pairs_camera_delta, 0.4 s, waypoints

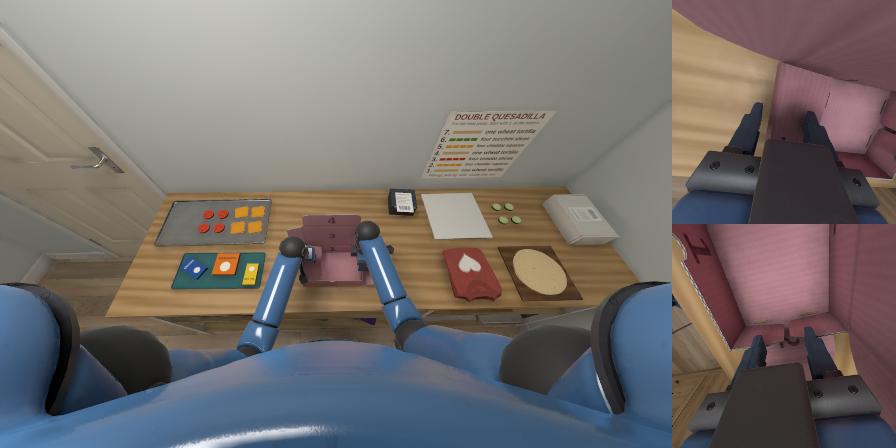R 100 149 891, 1 55 84, -1 -84 55, 52. L -118 139 892, 6 29 95, 100 -5 -4, 55. Base. Head 0 57. Camera 910, 0 -54 -84

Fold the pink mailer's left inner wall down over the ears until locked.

R: position x=+0 y=+5 z=+7 rotation rx=+0.0 ry=-0.2 rz=+0.2 grip=+1 | L: position x=-8 y=+23 z=+28 rotation rx=+14.1 ry=-3.5 rz=+1.7 grip=+1 | base forward=+0 left=+0 turn_left=+0.0
